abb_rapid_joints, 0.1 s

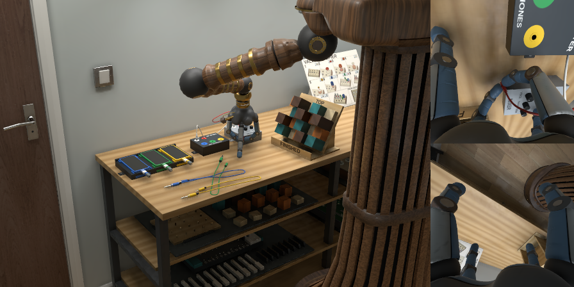R joints 100 83 -89 134 86 -96 -57, 411 -497 283, 0 0 -100, 0 100 0, 195, tips 0 -110 179, 109 0 179, 0 109 179, -109 0 179. L joints 58 70 -111 107 60 -69 -64, 627 244 26, 13 -8 -99, 52 85 0, 5, tips 0 12 163, 135 0 167, -1 -13 163, -136 0 165. Torso joints 405. Base. Camera -1332 1164 938, 85 -34 -39, -38 -93 -1
T_ROB_R: MoveAbsJ [100.4,82.7,-88.5,133.7,85.6,-96.1,-57.0], vmax, fine, tool0;
T_ROB_R: g_MoveTo 195.4;
T_ROB_R: Set_thumb [0.0,-109.6,178.9];
T_ROB_R: Set_index [109.5,0.0,179.0];
T_ROB_R: Set_middle [0.0,109.4,179.0];
T_ROB_R: Set_ring [-109.4,0.0,179.0];
T_ROB_L: MoveAbsJ [58.3,70.1,-111.0,107.2,60.1,-69.2,-64.5], vmax, fine, tool0;
T_ROB_L: g_MoveTo 5.0;
T_ROB_L: Set_thumb [0.0,11.8,163.1];
T_ROB_L: Set_index [134.8,0.0,166.8];
T_ROB_L: Set_middle [-1.1,-12.8,163.1];
T_ROB_L: Set_ring [-136.3,0.0,164.8];
Set_torso [404.7];
Set_base [0.0,0.0,0.0];

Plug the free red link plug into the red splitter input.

T_ROB_R: Set_index [109.4,0.0,179.0];
T_ROB_L: MoveAbsJ [58.0,70.0,-111.0,107.0,60.1,-69.3,-64.4], vmax, fine, tool0;
T_ROB_L: g_MoveTo 0.0;
T_ROB_L: Set_thumb [0.0,9.0,161.1];
T_ROB_L: Set_index [140.3,0.0,161.7];
T_ROB_L: Set_middle [-1.8,-10.2,161.5];
T_ROB_L: Set_ring [-135.9,0.0,165.0];
Set_base [-0.1,0.1,0.0];
